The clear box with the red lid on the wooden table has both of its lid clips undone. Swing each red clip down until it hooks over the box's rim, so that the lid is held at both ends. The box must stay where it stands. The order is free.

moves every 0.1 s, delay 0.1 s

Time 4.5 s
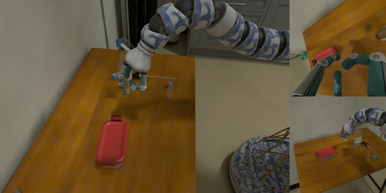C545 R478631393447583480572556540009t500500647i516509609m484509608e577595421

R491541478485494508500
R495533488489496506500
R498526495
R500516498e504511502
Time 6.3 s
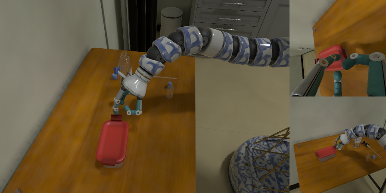C545 R474649382442571460563570533009t500500647i516509609m484509608e578612427

R500507500
R500510503
R501511504
R501511504
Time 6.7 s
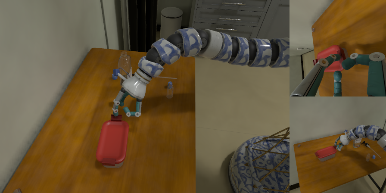C545 R473652383442571460563570533009t500500647i516509609m484509608e578614427

R501511504
R501511503
R501510502
R501509500
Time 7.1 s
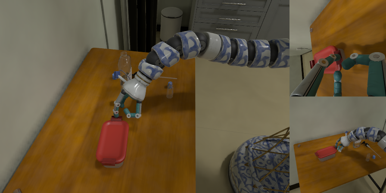C545 R473656384442571460563570533009t500500647i516509609m484509608e578617429

R501508499
R501505499
R501503499
R501500501
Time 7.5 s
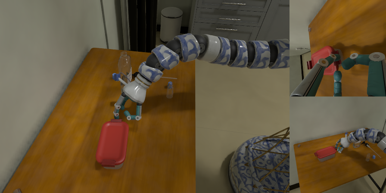C545 R473658384442571460563570533009t500500647i516509609m484509608e578618428

R501496503
R501490504
R501483503
R501477497503499502500
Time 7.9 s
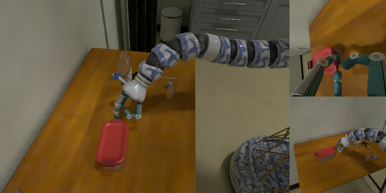C545 R473656385442571460563570533009t500500647i516509609m484509608e579617429

R501473489505497503500
R500472473508496504500
R499474460509495504500
R499478448510495504500
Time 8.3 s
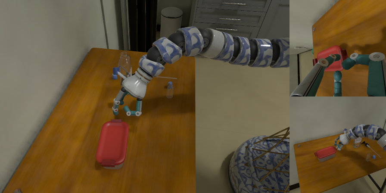C545 R473648380441571463559570540009t500500647i516509609m484509608e578612426

R499485445509495504500
R500491441509495504500
R499495443509496503500
R500500442509496503500
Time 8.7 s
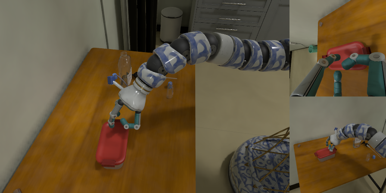C545 R472643361440573467554567551009t500500647i516509609m484509608e577605406

R500501443509496503500
R500506452509496503500
R500506462508496503500
R501506475506497503500
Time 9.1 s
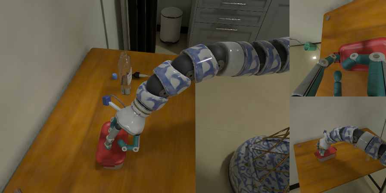C545 R471644341439574472548563562009t500500647i516509609m484509608e577593383

R502506485505498502500
hold
R501500497501499501500
hold
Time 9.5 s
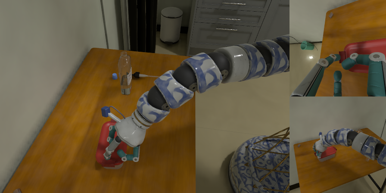C545 R472646337438574474546560565009t500500647i516509609m484509608e577591380

hold
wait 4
R501499501
hold
hold
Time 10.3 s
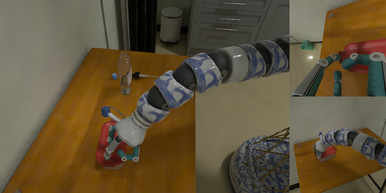C545 R472646337438574474545561565009t500500647i516509609m484509608e577592380

hold
R501506499
R501512498
R500515498
R501514498
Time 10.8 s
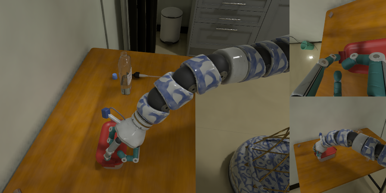C545 R472648336438574474545561565009t500500647i516509609m484509608e577592380

R501512498
R501510496
R500510496
R501510496
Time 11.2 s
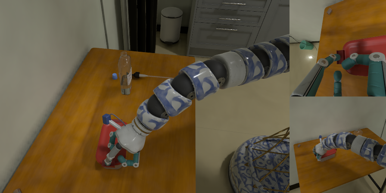C545 R471654335438574474545561565009t500500647i516509609m484509608e576593379

R501511498
R501512500
R501510500
R501507500
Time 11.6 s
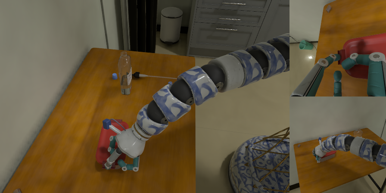C545 R471658335438574474545561565009t500500647i516509609m484509608e576594379

R501504500t500501500
hold
R501497499
R500493498
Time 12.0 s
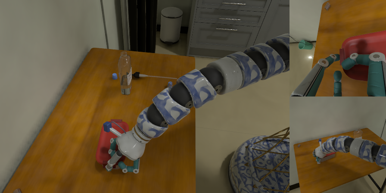C545 R471660334438574474545561565009t500500647i516509609m484509608e575595379

R501487496
R501482497
R501478501498501499500
R501477508495503498500
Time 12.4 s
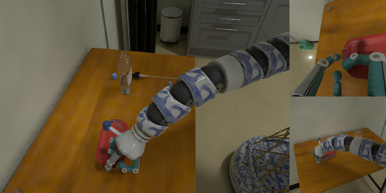C545 R471655333438574474545561565009t500501647i516509609m484509608e576592378

R502477517493504497500e504495511
R502479529492504497500
R503482540492504497500
R502483548492505498500
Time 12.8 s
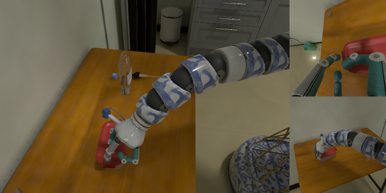C545 R472648340439574470550564558009t500501647i516509609m484509608e578592384

R503487555492505497500e506511540
R503493559491505497500
R503497563491504496500
R503499561491504496500
